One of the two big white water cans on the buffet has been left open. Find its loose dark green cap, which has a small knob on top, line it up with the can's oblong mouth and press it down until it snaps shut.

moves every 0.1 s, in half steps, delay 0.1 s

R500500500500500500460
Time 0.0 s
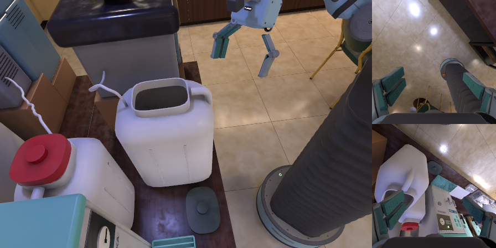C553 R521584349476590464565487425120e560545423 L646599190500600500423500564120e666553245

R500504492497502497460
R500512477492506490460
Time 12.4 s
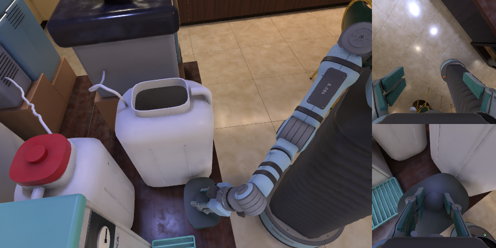C553 R496682304448581527547500589042e566634333 L646612190500600500423500564120e666570244

R499460502e500458500 L500460500e500458500
R499462502e499460502 L500462500e500458500
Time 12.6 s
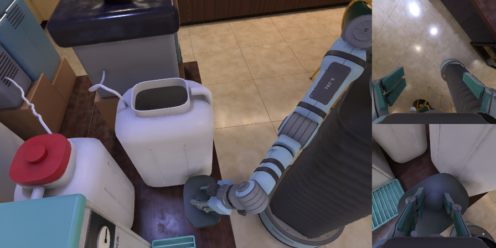C553 R496678304448581527547500588042e566630333 L646608190500600500423500564120e666565244

R500466500e500460500 L500466500e501452502
R500476500e500464500 L500476500e505448503
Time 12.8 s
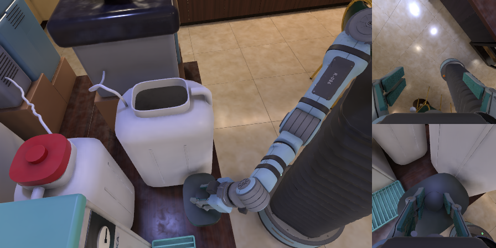C553 R496675304448581527547500588042e566628334 L646605190500600500423500564120e666563244

Re500482500 Le503470503
hold
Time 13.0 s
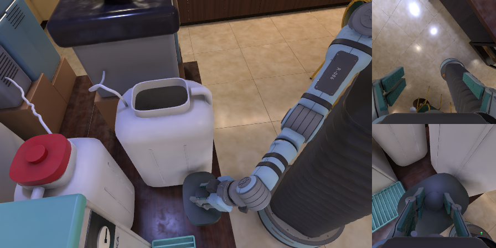C553 R496673304448581528547500588042e566622333 L646603190500600500423500564120e666556245

hold
hold
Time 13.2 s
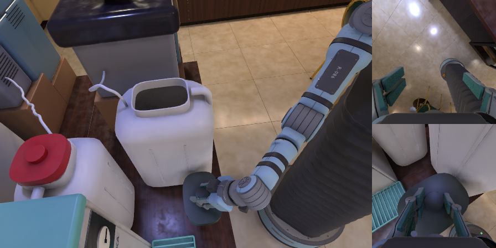C553 R496673304448581527547500589042e566623333 L646603190500600500423500564120e666556245

hold
R497474495500492500500
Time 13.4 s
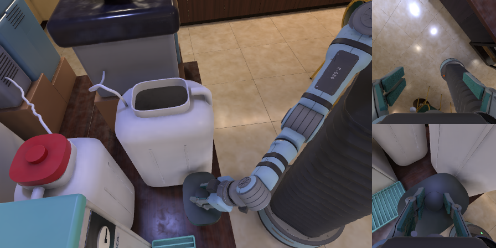C553 R496673304448581527547500588042e566623333 L646603189500600500423500564120e666556245

R492448490500484500500
R485422486501476498500
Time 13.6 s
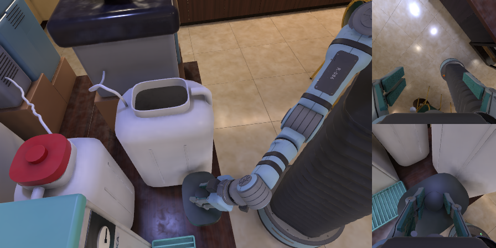C553 R495668303447581524541500591042e566624334 L646603190500600500423500564120e666557245

R480406482501470498500
R478396482500468500500
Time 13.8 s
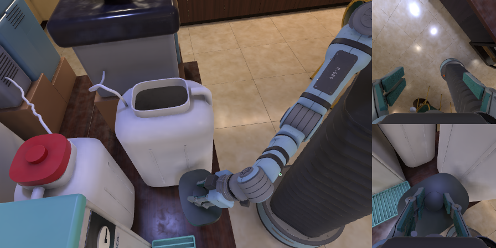C553 R493658301445582518531500595042e564623335 L646603190500600500423500564120e666557245

R475394485500466500500
R472394488500464500500
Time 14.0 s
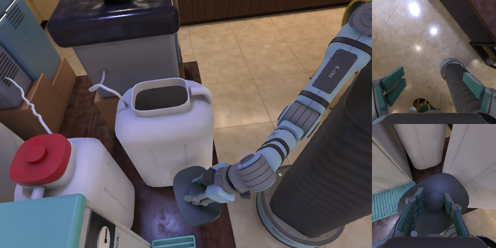C553 R490647300443582511519500598042e562621335 L646603190500600501423500564120e666557245

R472394490499464502500
R472396497499464502500
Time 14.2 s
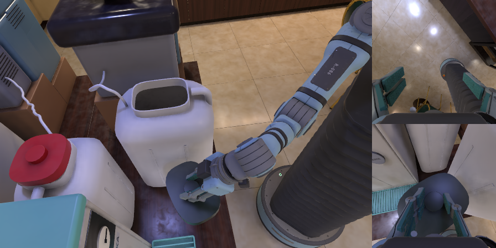C553 R488636298442581503505500600042e558617335 L646603190500600501423500564120e666557245

R472398503498464501500
R472402511498464501500
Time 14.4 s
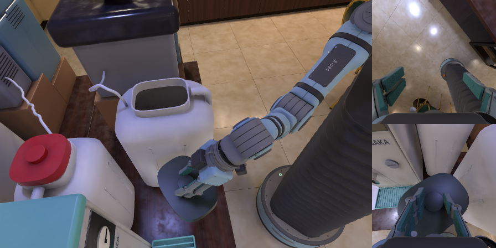C553 R485628298442581497495501600042e556614336 L646603190500600501423500564120e666557245

R471406521498464501500
R471410531499464502500
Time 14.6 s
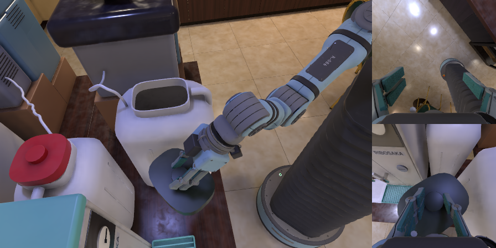C553 R482618300442581488482501598042e552609338 L646603190500600501423500564120e666557245

R472416542499464502500
R474424551498464501500
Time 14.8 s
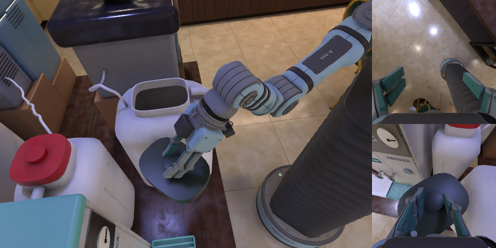C553 R479608303444581480468501595042e547604342 L646603190500600501423500564120e666557245

R473428561497464503500
R475436570499466504500
